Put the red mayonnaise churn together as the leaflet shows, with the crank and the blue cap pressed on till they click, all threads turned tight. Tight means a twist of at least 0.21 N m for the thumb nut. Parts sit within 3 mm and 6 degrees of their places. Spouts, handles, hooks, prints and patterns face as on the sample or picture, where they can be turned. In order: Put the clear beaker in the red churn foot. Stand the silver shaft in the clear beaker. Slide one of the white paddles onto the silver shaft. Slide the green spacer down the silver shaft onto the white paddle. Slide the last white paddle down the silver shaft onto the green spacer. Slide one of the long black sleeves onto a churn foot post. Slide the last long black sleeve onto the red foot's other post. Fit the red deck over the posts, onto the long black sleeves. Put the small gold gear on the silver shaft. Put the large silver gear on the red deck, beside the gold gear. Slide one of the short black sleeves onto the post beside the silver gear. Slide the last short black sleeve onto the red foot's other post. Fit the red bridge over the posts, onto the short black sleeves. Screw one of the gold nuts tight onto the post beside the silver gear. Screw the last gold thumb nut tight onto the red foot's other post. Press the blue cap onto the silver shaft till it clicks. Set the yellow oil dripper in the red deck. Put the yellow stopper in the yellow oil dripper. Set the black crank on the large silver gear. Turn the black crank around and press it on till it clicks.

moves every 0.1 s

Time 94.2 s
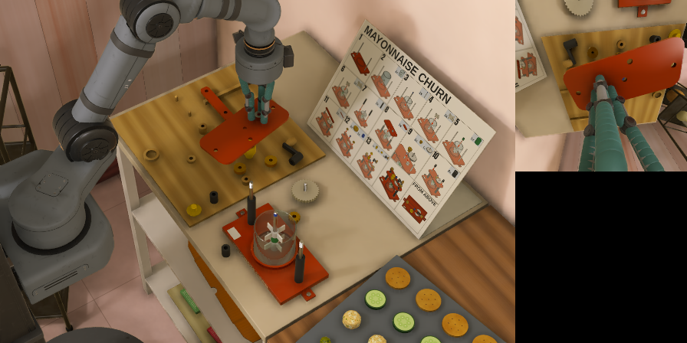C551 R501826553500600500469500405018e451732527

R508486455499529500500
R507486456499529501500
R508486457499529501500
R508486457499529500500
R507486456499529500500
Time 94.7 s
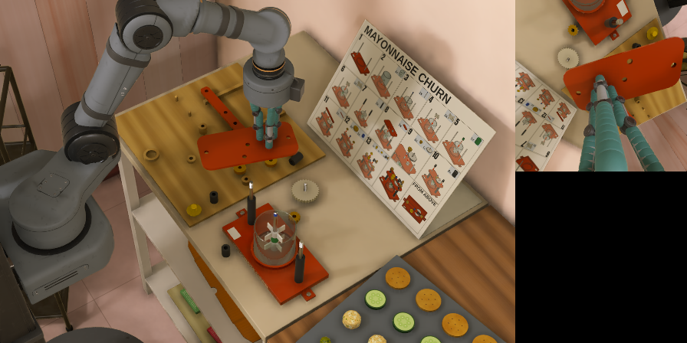C551 R506818527501600500420501440018e450728516

R508486456499528501500
R508486457499528501500
R508488460500529500500
R506489464500529500500
R505491469499529500500
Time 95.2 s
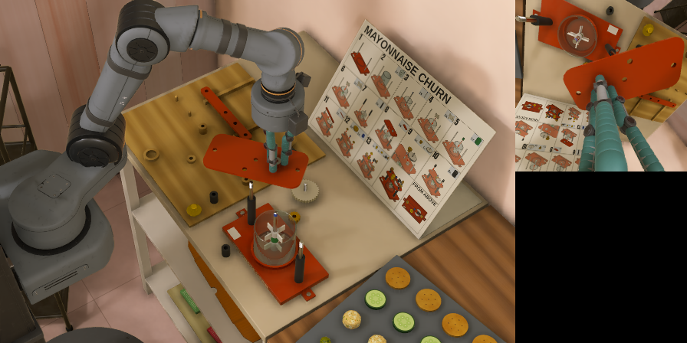C551 R510812505500600500400500490018e451727506

R505493473499529501500
R505495476500529501500
R504496478500528500500
R503496480500527500500
R503497479500525500500
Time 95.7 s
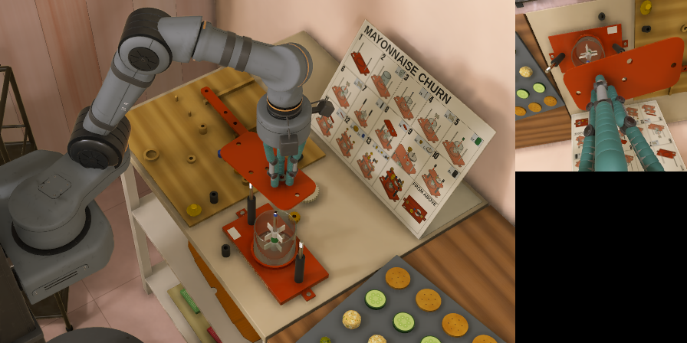C551 R513810493500600500409500543018e454727501

R506501468500515501500
R508507458500505501500
R507515462
R504521476
R501519490
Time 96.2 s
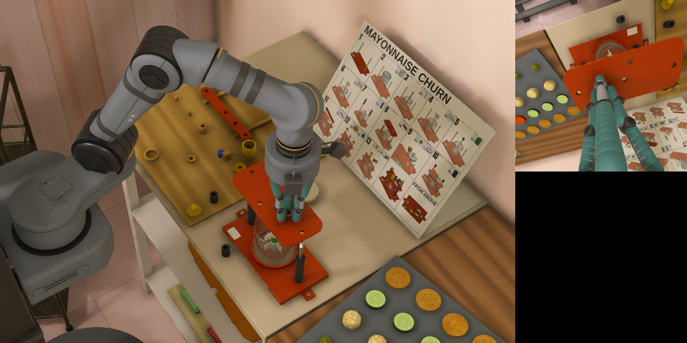C551 R516817476499600500414499551018e460729492

R500513498
R500505501
hold
hold
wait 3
R499500500501499500500
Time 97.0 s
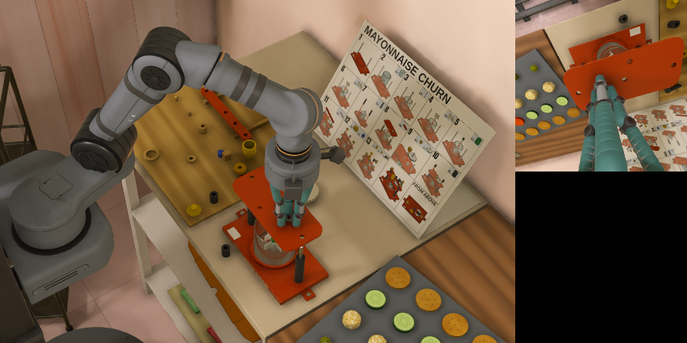C551 R516820476500600499414500550018e461730492

R499502499502499500500
R499502499
R499502500
R500502501
R500503501
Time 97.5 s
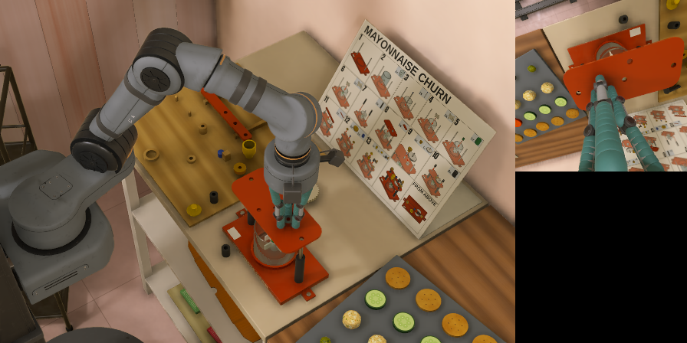C551 R515821476500600501413499550018e461730492

R500505500
R499506499
R500507500
R500508500
R499507500
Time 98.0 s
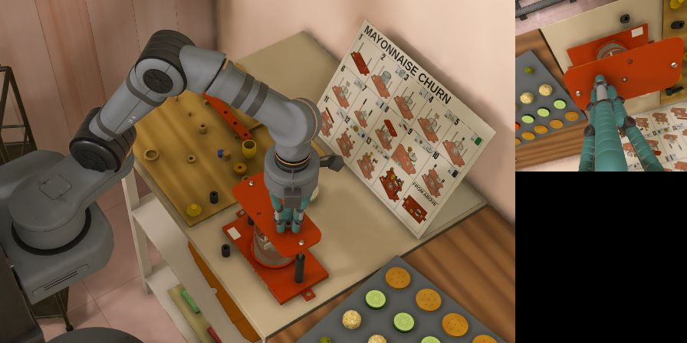C551 R516825476500600501413499550018e462731492

R499506500
hold
hold
R500499500
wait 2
R500503500
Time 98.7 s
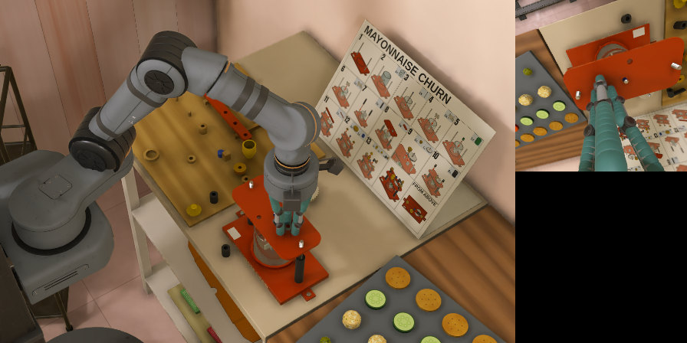C551 R515827476500600501413499550018e462732492

R500508500
R499511500
R499511500
R500511500
R500511500
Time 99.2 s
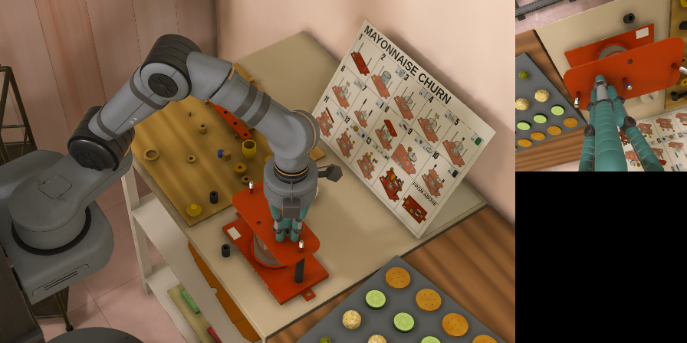C551 R515833476500600501413499550018e464733491

R500508500
R500505500
R500502500
hold
hold
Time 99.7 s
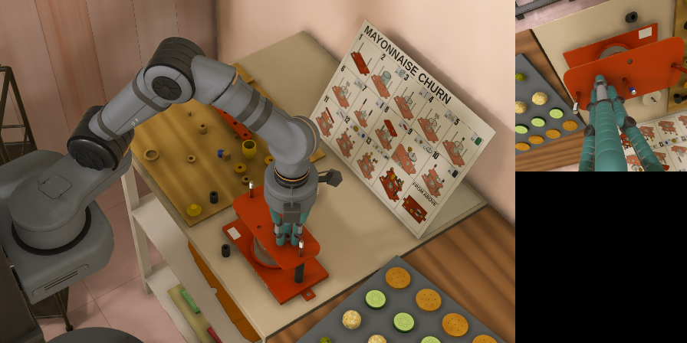C551 R516836476500600501413499549018e465735491

R499500500500500500511
hold
hold
hold
hold
hold
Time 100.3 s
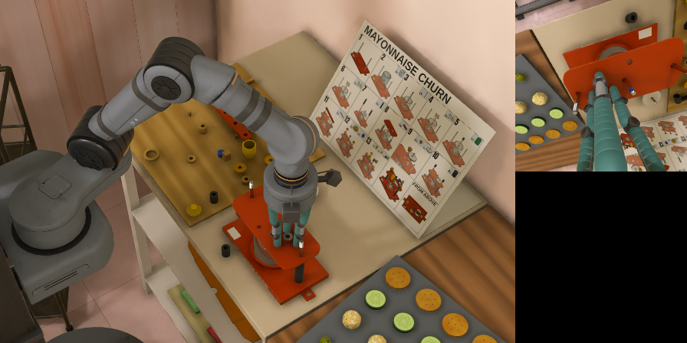C551 R515836476500600501413499549030e465734491

R500494500
R500486500
R500477500500500500503
R500471502
R502472511
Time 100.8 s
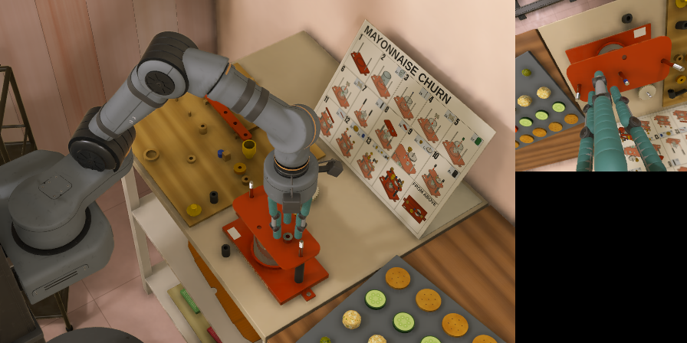C551 R515827476500600501413500550032e462731492

R503478519500498500500
R504488521500486500500
R504497519500473500500
R504501521500466500500e502503510
R505502526500463500500
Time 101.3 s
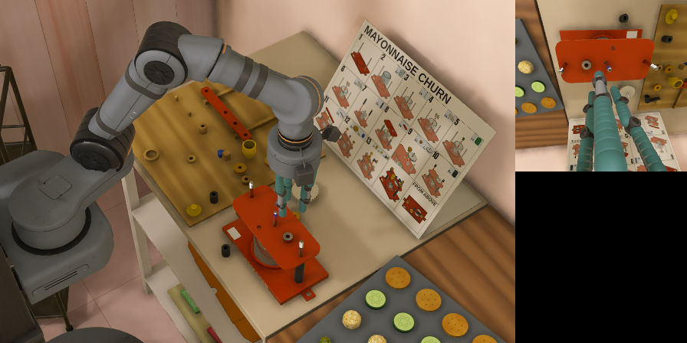C551 R517821487500600500402500518032e461730497

R505503530500462500500
R506506529500462500500
R505509523500464499500
R503513518500469499500
R503523519500479500500
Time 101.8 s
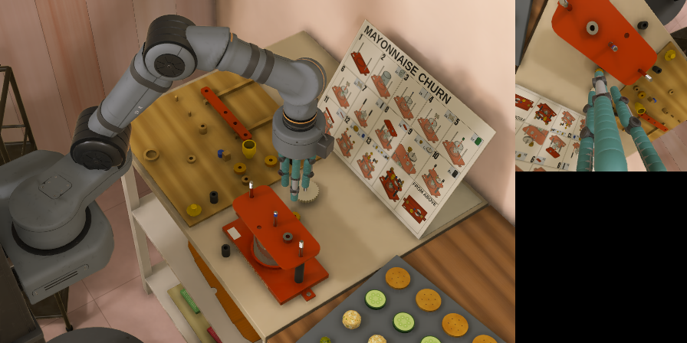C551 R520824499500600499410500457032e463732503

R504536520500490500500
R503545514501497500500
R501547508
R500541502
R500533500
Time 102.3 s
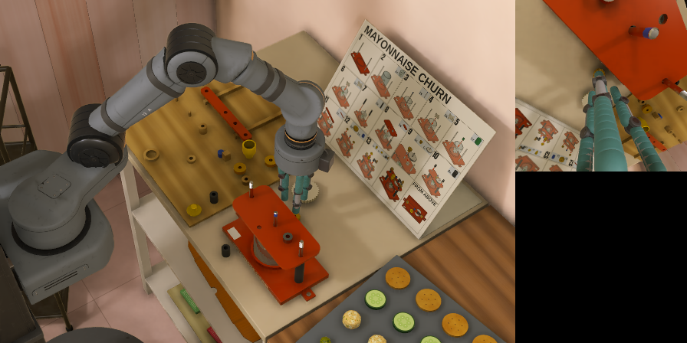C551 R521847507499600500417499444032e472740506

R500523499
R500514500
R500506500
hold
hold
hold
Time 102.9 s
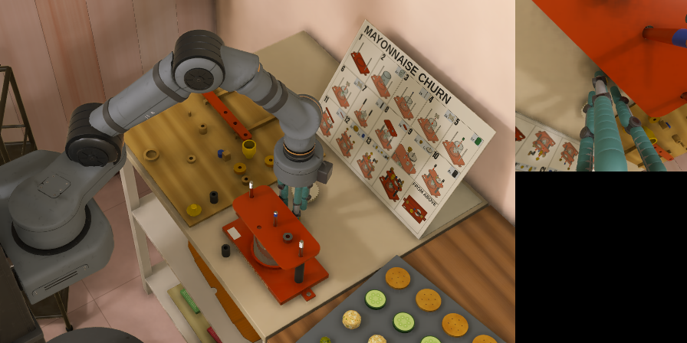C551 R521854507500600500417500445032e474743506

hold
R500504500
R500508500
R500512500
R500514500
R500512500
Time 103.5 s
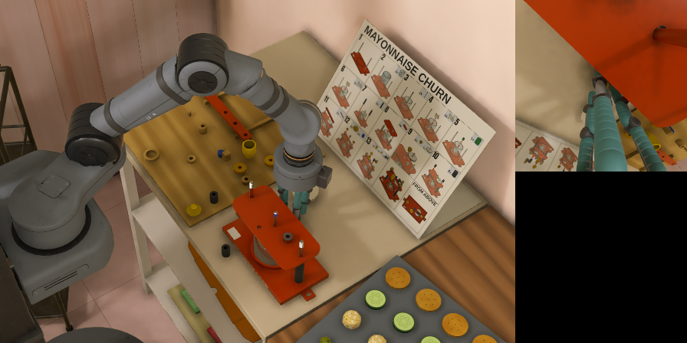C551 R521859507500600500417500445032e476746507

R500507500
R500503500499499499500
hold
R500500500500500500500
hold
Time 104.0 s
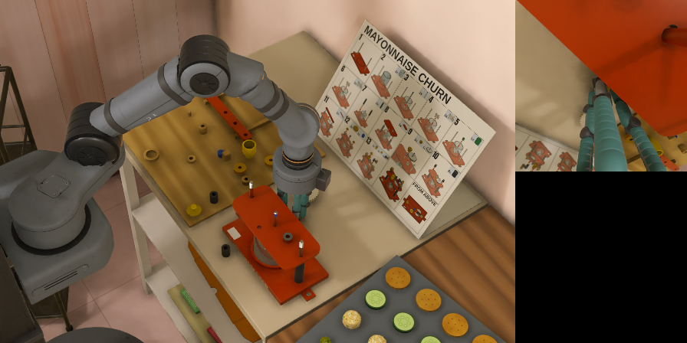C551 R521860507500600500417500444032e476747507

R501500500500500500485
hold
hold
hold
hold
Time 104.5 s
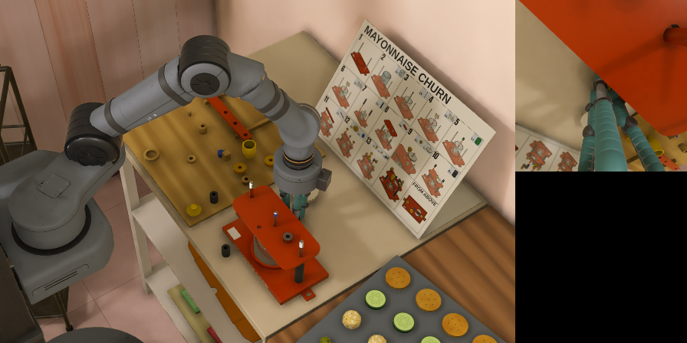C551 R521860507500600500417500444023e477747507

hold
hold
hold
R500493500
R500484500
R499470500
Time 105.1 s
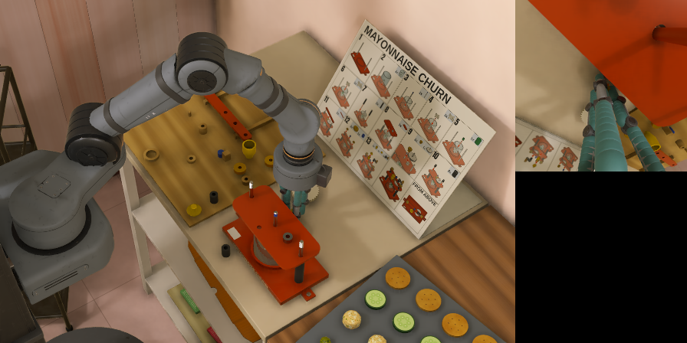C551 R521856507500600500417500444022e475745507

R500458499
R499450498
R498447496500499501500
R495451491500495501500
R493458488500490501500
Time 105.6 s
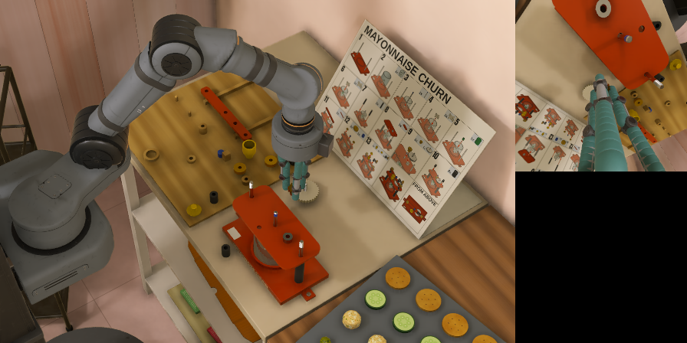C551 R520830504501600500420500440022e465734505

R492469486500481501500
R493478485500474501500
R492485484500471501500
R491488482500471501500
R490491481500471501500
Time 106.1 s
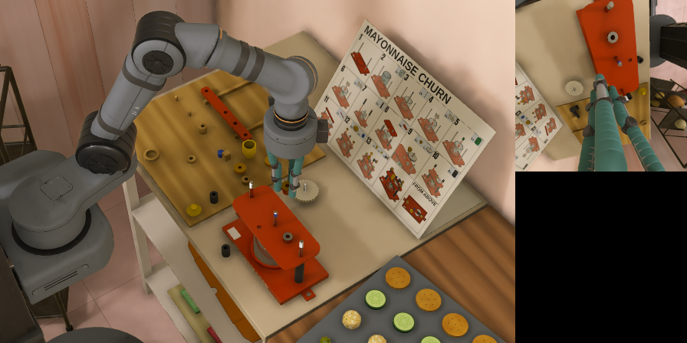C551 R515819495500600500457500410022e459728500

R491493483500471500500
R492495486500472500500e493497496
R493497488499475501500
R493501488499481501500
R493504486500488500500
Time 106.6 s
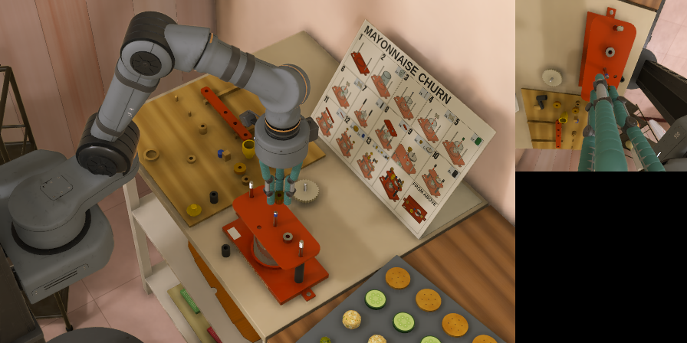C551 R511818488500600499500499400022e456726496

R494507489
R497508494
R499506498
hold
hold
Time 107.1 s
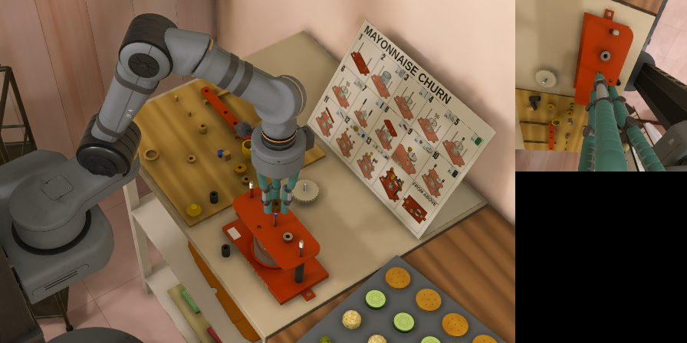C551 R510821485500600500502500400022e455725495

hold
hold
hold
R500502501
R500504501500500499500
R500505500
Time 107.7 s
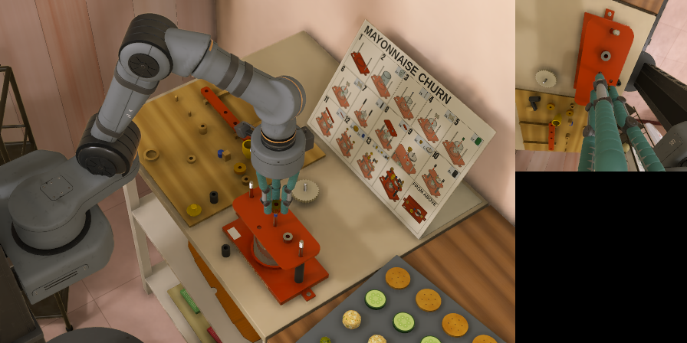C551 R510822486500600500502500400022e455725495

R500505500
R500505500
R500505500
hold
hold
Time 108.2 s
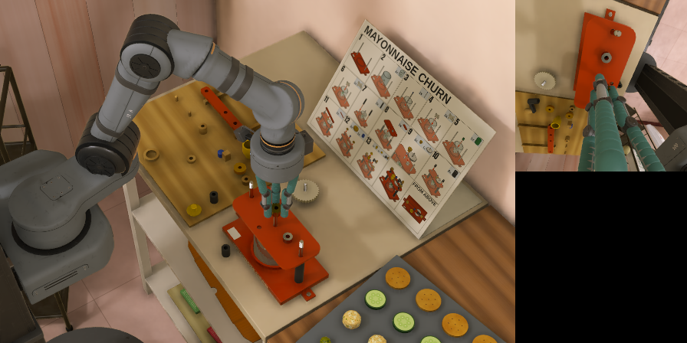C551 R510824486501600500502500400022e456726495

hold
R500504501
R500509501
R500515500
R500518499
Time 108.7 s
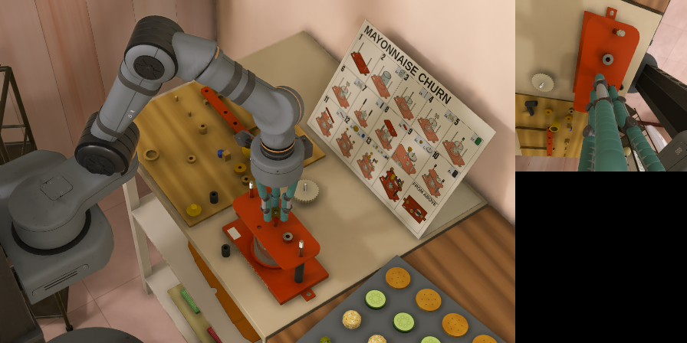C551 R510829486501600500502500400022e457727495

R500516499
R500511500
R500507500
R500505500
hold
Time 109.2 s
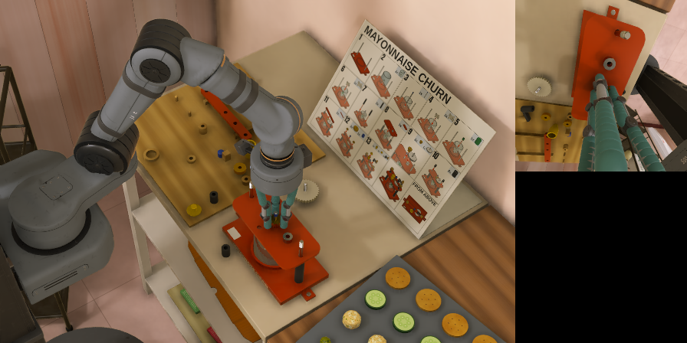C551 R510834486501600500502500400022e460728495

hold
hold
R500500500500499500512
hold
R500500500500500500500
hold
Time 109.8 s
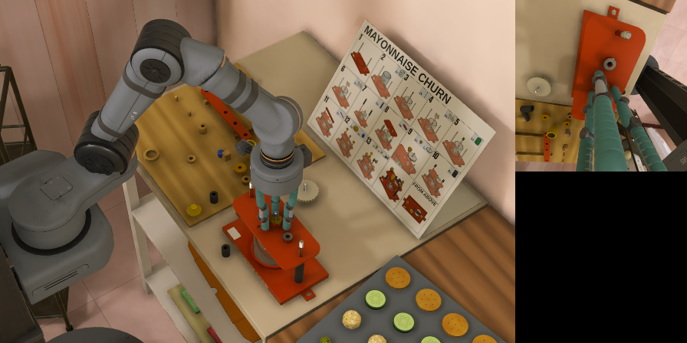C551 R510834486501600500503500400034e460728495

hold
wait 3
R500495500
R499488500
R499479500
R501473502
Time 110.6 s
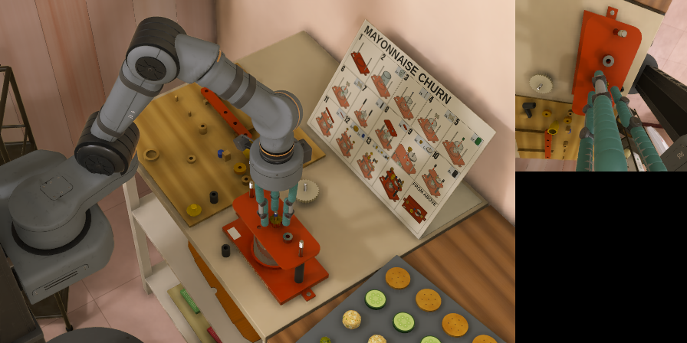C551 R509829486501600500503500400034e457727495

R506473511
R510479521
R515494533500502500500
R518509540500504501500
R519519542500504501500
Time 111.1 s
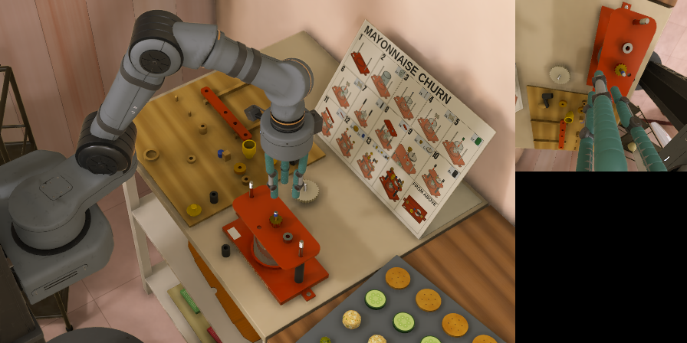C551 R515822499500600499500499400034e460728500

R519523541500503500500
R518525539500503499500
R518527538501503499500
R517530534501502500500
R514531529
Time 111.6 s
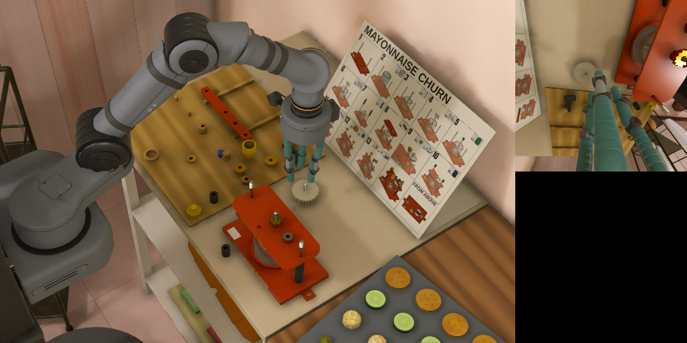C551 R525836519499600499494499400034e472738511

R510529521500501499500
R506525514
R503518507
R502512502501500499500
R501506500
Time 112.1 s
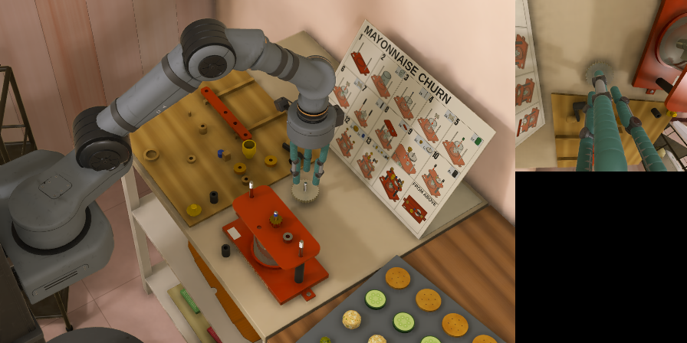C551 R528847526500600499493499400034e477745515

hold
hold
hold
hold
R500505500500500500494
R500511500
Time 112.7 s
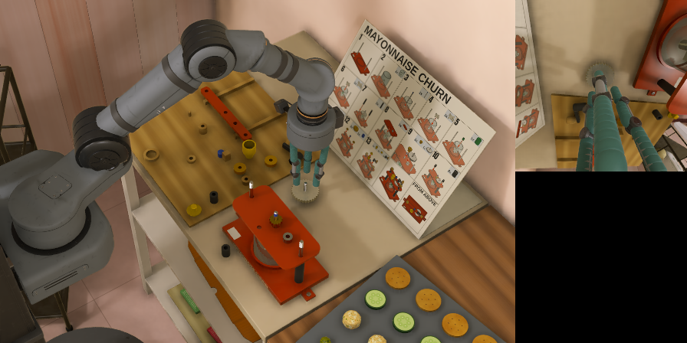C551 R528849526500600499494499400034e478745515

R500518500
R500521500
R500517500
R500510500
R500505500
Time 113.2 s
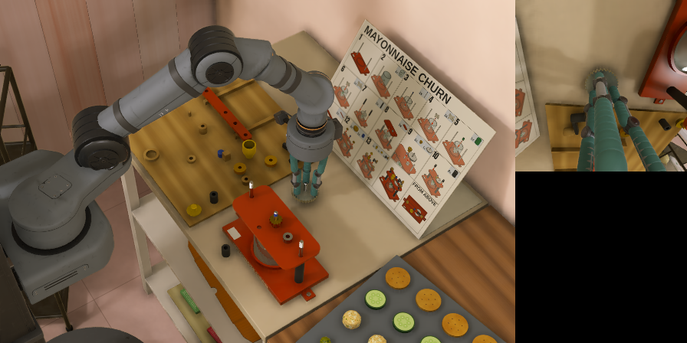C551 R528857526500600499493499400028e480750516

hold
hold
R500501500500500500490
R500501500500500500490
R500501500500500500490
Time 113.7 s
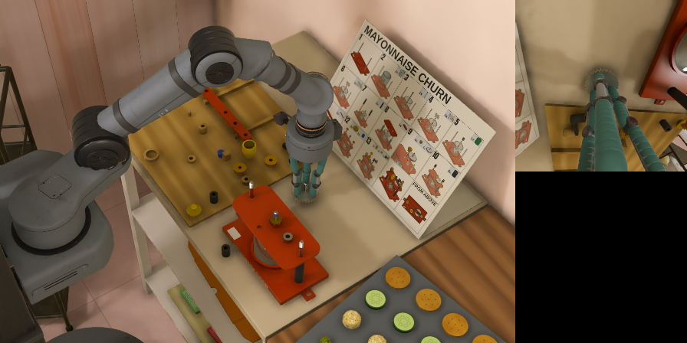C551 R528858526500600499493499400021e480750516

R500500500500500500479
hold
hold
hold
hold
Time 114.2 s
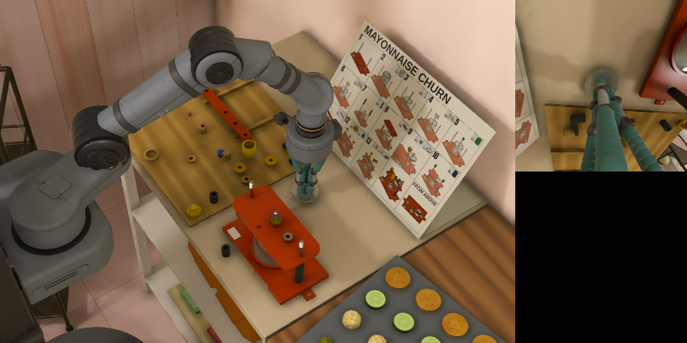C551 R528858526500600499493499400007e480750516

hold
hold
hold
hold
R500494499
R500486499
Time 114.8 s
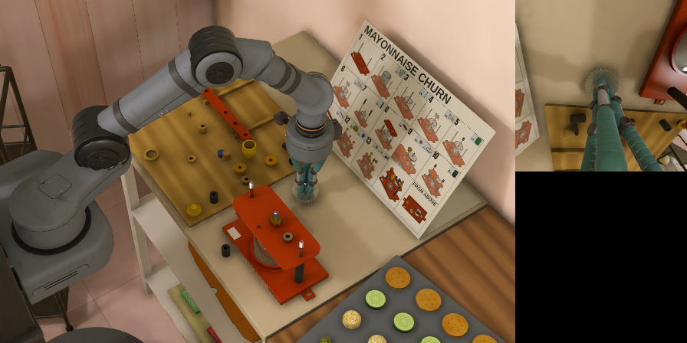C551 R528858526500600499493499400007e480749516

R499472496
R497462491
R495456482
R493457474
R492460466
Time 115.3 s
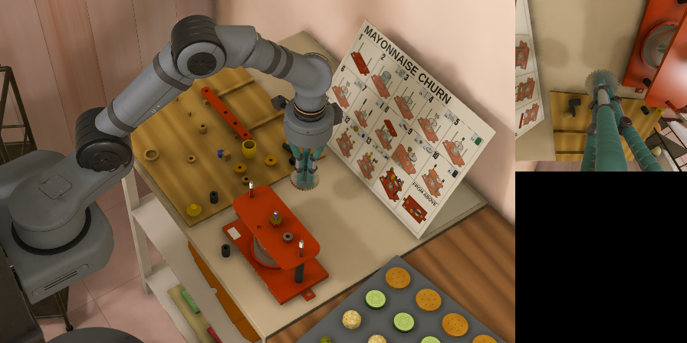C551 R526837519501600500494500400007e473738510

R490464462500499501500
R490468458
R489471455500499501500
R488474454
R488479452
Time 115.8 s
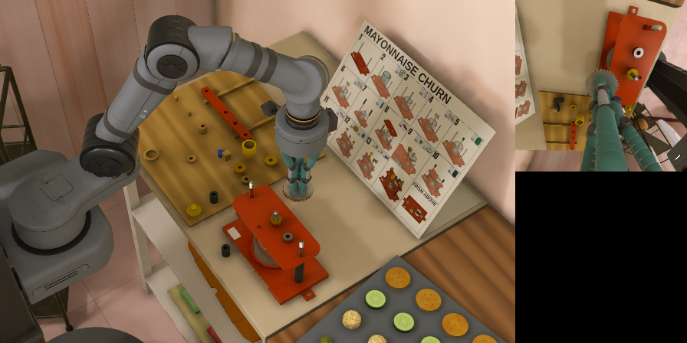C551 R521820496501600500495500400007e463729498

R488489452499499501500e491495482
R489500455
R492513468
R495523481
R498521492
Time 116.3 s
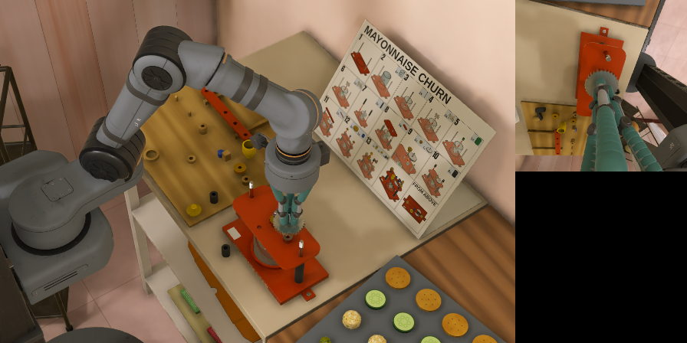C551 R516823476500600500496500400006e462728490

R500513498
R500506500
hold
hold
hold
hold
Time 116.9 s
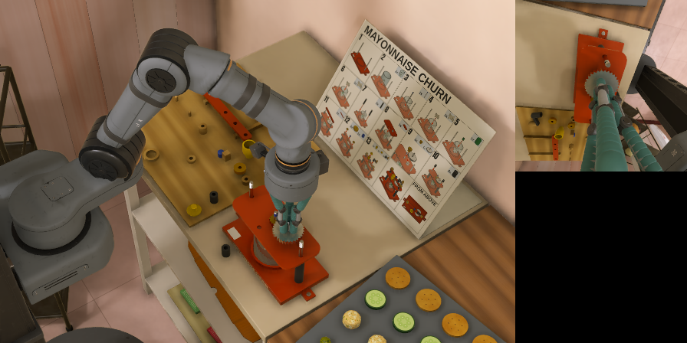C551 R516826476500600499496499400006e463728489

R500501500501505500500
R500503500502509500500
R500505500502506500500
R500506500
R500506500
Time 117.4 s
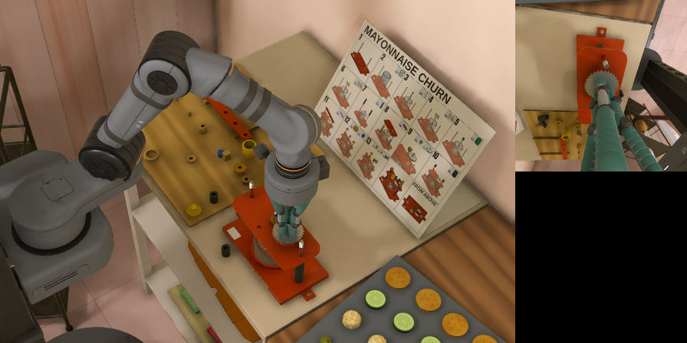C551 R516828476500600502488502401006e464729489

R500505501
R500505500
R500505500
hold
hold
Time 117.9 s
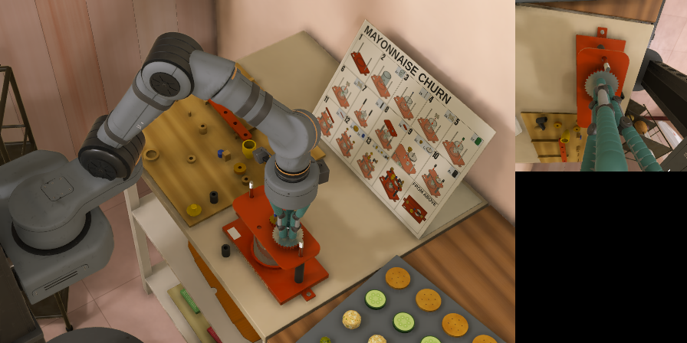C551 R516831476500600502488502401006e465730489

hold
R500500500500500500517
hold
hold
hold
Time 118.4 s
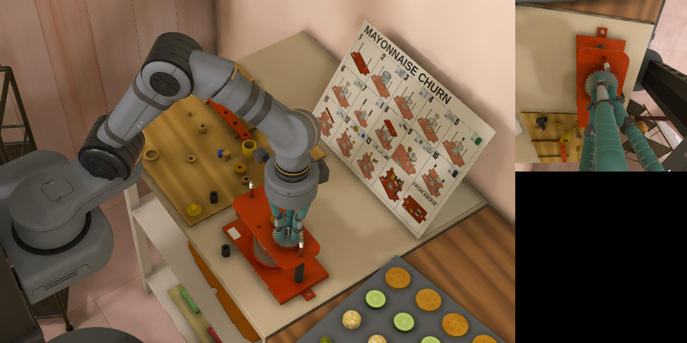C551 R516831476500600502488502401022e465730489

hold
hold
hold
hold
R500494500
R500486500
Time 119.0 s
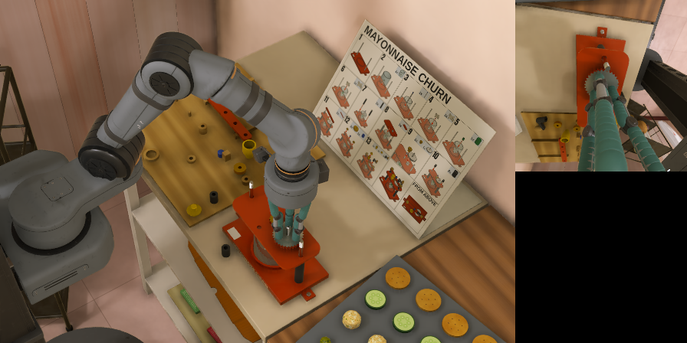C551 R516830476500600502488502401024e464729489

R497476503
R492471508
R482475520500502500500
R471483533500503500500
R464491540499505501500
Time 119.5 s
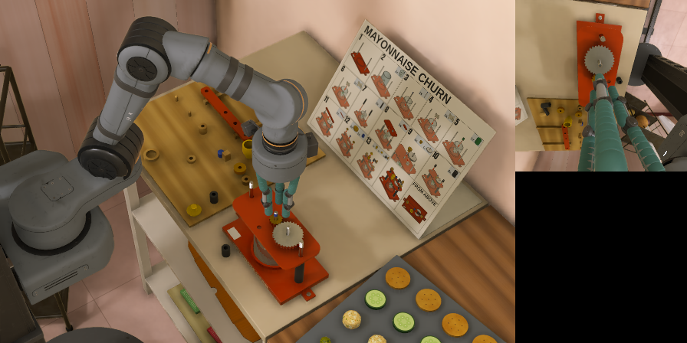C551 R509818484501600502486502401024e453724494

R463496541499507501500
R463500540499507501500
R464503540500507501500
R464510539500507501500
R466518537499507501500
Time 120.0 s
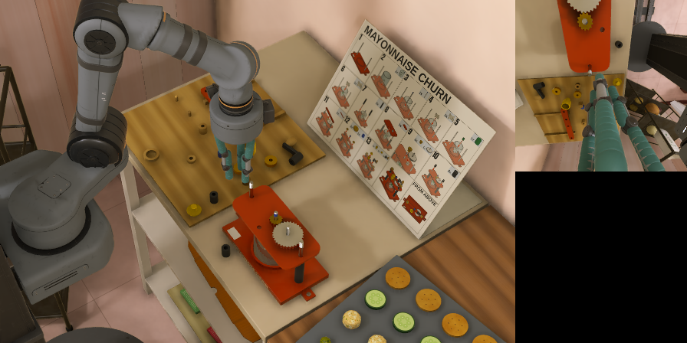C551 R489819506501600500473500404024e434721506

R471529532499505501500
R476538527500503500500
R483544520
R488546514
R493542508
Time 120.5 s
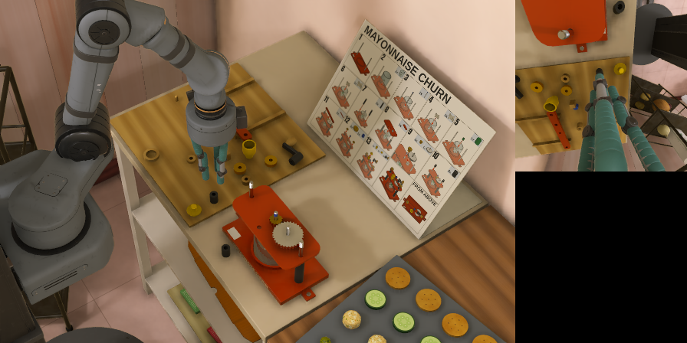C551 R477839519500600499468499405024e435723513

R497534503501500500500
R499523501
R500513500
R500506500
hold
